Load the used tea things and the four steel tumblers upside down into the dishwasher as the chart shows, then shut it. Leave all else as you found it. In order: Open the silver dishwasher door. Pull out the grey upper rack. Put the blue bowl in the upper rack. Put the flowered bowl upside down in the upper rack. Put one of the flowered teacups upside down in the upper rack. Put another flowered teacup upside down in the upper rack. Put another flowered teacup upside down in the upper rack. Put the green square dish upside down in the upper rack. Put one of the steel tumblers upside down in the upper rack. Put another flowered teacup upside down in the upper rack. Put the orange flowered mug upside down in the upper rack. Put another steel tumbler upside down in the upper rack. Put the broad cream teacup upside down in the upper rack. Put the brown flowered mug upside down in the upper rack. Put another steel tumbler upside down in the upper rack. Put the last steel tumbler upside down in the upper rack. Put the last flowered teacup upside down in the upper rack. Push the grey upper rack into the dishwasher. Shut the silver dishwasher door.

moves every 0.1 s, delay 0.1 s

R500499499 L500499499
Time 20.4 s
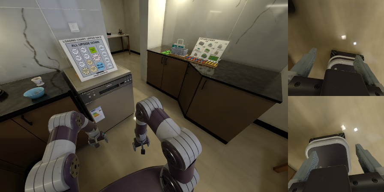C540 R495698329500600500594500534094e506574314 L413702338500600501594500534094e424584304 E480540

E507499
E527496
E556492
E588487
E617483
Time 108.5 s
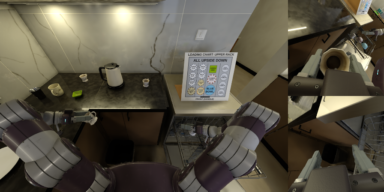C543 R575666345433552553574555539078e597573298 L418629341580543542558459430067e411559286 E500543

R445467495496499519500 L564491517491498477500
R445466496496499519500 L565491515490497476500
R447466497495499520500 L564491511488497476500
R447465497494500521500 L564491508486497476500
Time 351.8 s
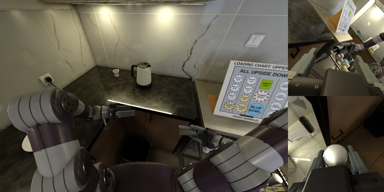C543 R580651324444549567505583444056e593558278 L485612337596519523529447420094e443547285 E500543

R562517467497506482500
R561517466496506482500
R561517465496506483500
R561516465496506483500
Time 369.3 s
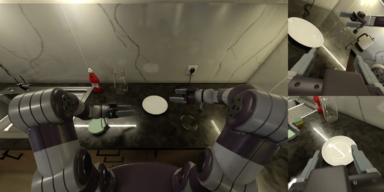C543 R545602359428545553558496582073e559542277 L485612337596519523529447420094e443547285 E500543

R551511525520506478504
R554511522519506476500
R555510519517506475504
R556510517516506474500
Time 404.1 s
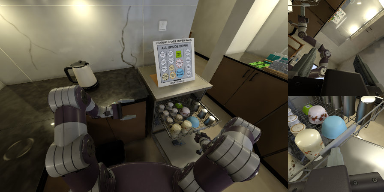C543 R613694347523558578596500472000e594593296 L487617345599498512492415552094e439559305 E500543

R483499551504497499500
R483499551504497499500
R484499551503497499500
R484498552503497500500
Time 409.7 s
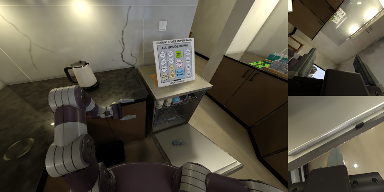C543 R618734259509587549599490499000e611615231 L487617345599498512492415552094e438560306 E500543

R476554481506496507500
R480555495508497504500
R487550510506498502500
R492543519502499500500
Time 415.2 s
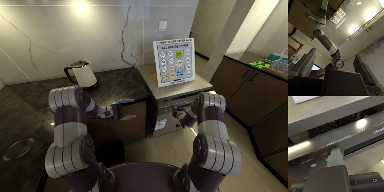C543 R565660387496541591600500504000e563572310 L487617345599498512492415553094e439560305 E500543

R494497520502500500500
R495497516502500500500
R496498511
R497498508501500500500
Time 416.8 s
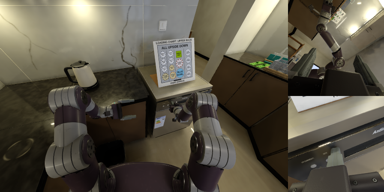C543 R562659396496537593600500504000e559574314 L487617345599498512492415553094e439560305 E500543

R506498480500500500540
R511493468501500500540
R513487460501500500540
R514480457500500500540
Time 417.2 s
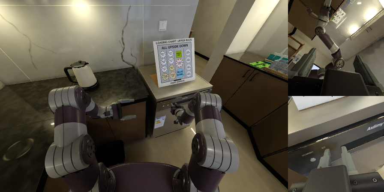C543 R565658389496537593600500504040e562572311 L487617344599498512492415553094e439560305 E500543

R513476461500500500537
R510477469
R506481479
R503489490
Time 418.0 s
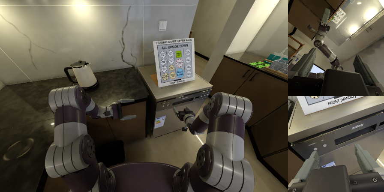C543 R571647370496537593600500504089e565560296 L487617345599498512492415553094e439560305 E500543

hold
hold
hold
hold
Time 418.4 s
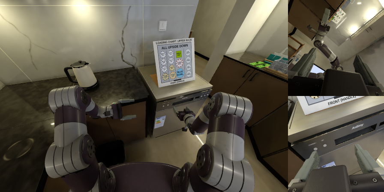C543 R571647370496537593600500504089e565560296 L487617345599498512492415553094e439560305 E500543

hold
hold
hold
hold
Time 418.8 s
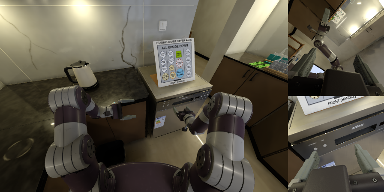C543 R571647370496537593600500504089e565560296 L487617345599498512492415553094e439560305 E500543

done
